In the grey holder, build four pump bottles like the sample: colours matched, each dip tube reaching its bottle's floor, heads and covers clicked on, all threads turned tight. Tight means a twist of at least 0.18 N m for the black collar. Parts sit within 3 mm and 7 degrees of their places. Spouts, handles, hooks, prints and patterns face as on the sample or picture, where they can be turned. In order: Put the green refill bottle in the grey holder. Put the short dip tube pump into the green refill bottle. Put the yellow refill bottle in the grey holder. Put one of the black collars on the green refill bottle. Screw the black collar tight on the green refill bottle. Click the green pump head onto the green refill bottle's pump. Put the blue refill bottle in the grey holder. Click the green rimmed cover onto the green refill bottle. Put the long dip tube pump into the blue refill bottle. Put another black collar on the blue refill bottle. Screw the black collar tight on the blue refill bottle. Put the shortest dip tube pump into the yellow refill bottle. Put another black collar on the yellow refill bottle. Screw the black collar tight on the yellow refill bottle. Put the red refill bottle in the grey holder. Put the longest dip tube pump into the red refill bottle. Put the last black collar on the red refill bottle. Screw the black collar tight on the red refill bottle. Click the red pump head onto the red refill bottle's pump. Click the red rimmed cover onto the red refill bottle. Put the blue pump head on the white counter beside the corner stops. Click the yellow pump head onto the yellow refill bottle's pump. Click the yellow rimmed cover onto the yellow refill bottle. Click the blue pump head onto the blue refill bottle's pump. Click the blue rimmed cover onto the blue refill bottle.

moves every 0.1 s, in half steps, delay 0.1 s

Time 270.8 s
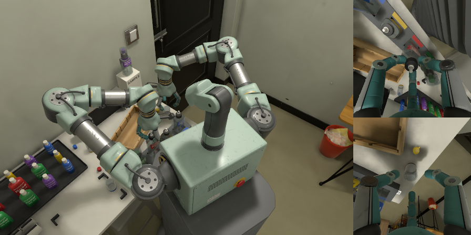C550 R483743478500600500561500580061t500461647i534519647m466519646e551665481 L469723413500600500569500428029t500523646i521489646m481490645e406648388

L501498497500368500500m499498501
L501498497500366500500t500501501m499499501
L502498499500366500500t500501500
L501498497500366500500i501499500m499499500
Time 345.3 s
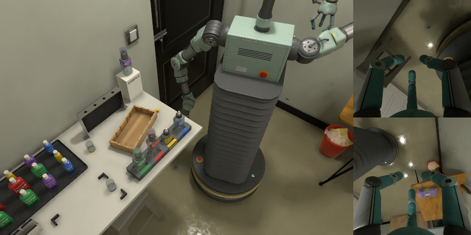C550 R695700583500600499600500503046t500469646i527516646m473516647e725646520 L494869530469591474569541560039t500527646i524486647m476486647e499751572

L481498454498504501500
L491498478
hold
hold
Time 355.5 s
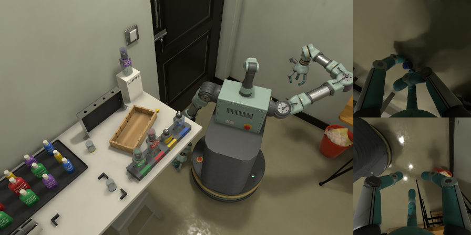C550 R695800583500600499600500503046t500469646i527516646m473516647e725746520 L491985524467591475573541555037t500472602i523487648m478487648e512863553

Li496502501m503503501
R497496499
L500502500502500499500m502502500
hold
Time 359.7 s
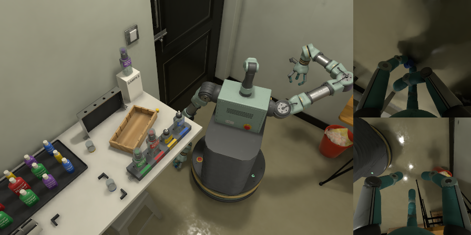C550 R695800583500600499600500503046t500469646i527516646m473516647e725746520 L492983524467591476573541555025t500472602i518491650m488495648e509861556

L500470500
L500478500
L500488500
hold
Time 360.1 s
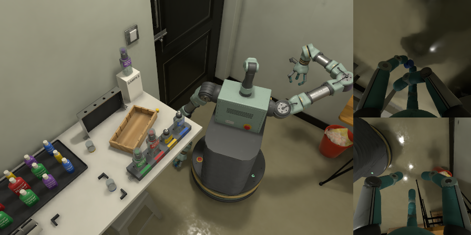C550 R695800583500600499600500503046t500469646i527516646m473516647e725746520 L492979524467591476573541555025t500472602i518491650m488495648e505858560

hold
L500498500
hold
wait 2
R499494498 L500496500
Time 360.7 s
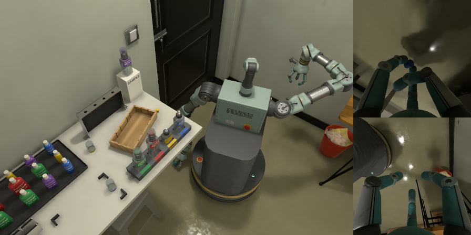C550 R695800583500600499600500503046t500469646i527516646m473516647e725746520 L492978524467591475573541555025t500472602i518491650m488495648e504858561

R500488500e499492503 L500490500e501492502
R500480500e499484503 L500482500e501484502
R498474501e499474503 L500474500e502474499
R499468498e499468503 L500468500e502468499
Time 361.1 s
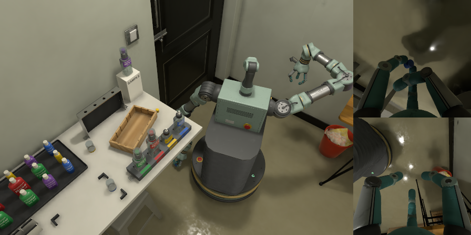C550 R695798583500600499600500503046t500469646i527516646m473516647e725745520 L492976524467591475573541555025t500472602i518491650m488495648e504857561

R499460498e501460502 L500460500e502460499
R499450498e501454502 L500452500e500454500
R499442498e499448503 L500444500e497446503
R499436498e498444501 L500436500e492442508
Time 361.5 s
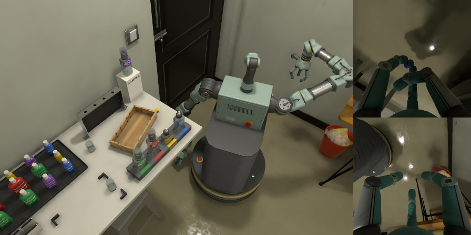C550 R695791583500600499600500503046t500469646i527516646m473516647e725738520 L492969524467591475573541555025t500472602i518491650m488495648e504850561

R499434498e498442501 L500436500e492440508
R499438498e499444503 L502438499e496442506
R499444498e499446503 L500446500e500446500
R499448498e499448503 L500448500e502448499
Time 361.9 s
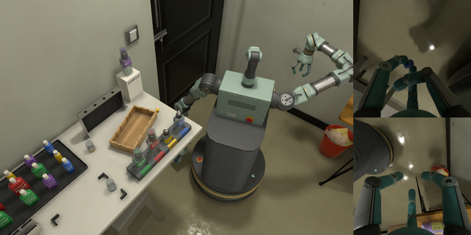C550 R695780583500600499600500503046t500469646i527516646m473516647e725728520 L492958524468591475573541555025t500472602i518491650m488495648e503840562

R499448498e499448503 L499448498e502450499
R497446499e499448503 L499446498e501448502
R497444499e499448503 L500444500e499448503
R499446498e499450503 L500448500e500448500
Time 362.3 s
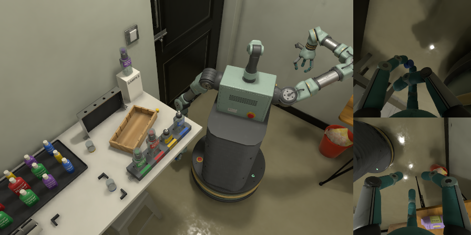C550 R695772583500600499600500503046t500469646i527516646m473516647e725719520 L492950524467591475573541555025t500472602i518491650m488495648e503831562

R499448498e501450502 L500450500e502450499
R499448498e499450503 L499448498e502450499
R499448498e499450503 L500448500e503448501
R499448498e499450503 L500448500e502448499
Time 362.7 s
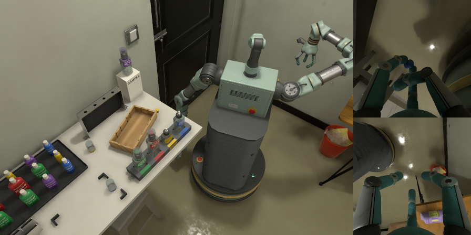C550 R695762583500600499600500503046t500469646i527516646m473516647e725710520 L492940524467591475573541555025t500472602i518491650m488495648e503822562

R499446498e499448503 L500448500e500448500
R499446498e499448503 L499446498e500448500
R499446498e499448503 L500448500e501448502
R499448498e499450503 L500450500e503450501
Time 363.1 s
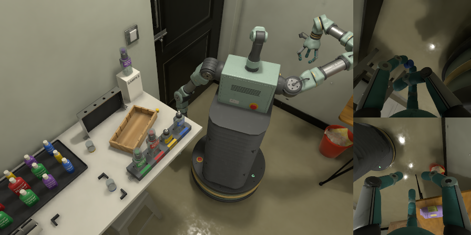C550 R695753583500600499600500503046t500469646i527516646m473516647e725701520 L492931524467591475573541555025t500472602i518491650m488495648e503812562

R499450498e499452503 L500450500e502452499
R499446498e499450503 L500446500e499448503
R499446498e499450503 L500446500e498448501
R499446498e499450503 L500448500e502450499
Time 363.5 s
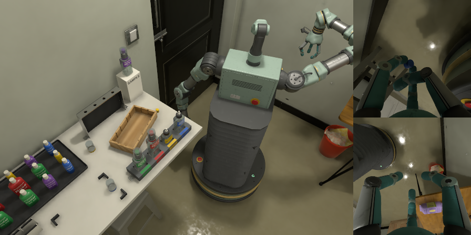C550 R695745583500600499600500503046t500469646i527516646m473516647e725692520 L492923524467591475573541555025t500472602i518491650m488495648e503804562

R499446498e499450503 L499448498e502450499
R499448498e500450504 L499450498e504450498
R499446498e499450503 L499448498e501450502
R499450498e499452503 L500450500e503452501
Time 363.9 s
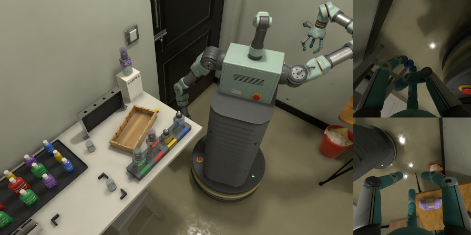C550 R695735583500600499600500503046t500469646i527516646m473516647e725683520 L492913524467591476573541555025t500472602i518491650m488495648e503795562

R497448499e499450503 L500448500e501450502
R497448499e499450503 L500448500e500450500
R499448498e499450503 L500448500e500450500
R499446498e499450503 L499448498e498448501
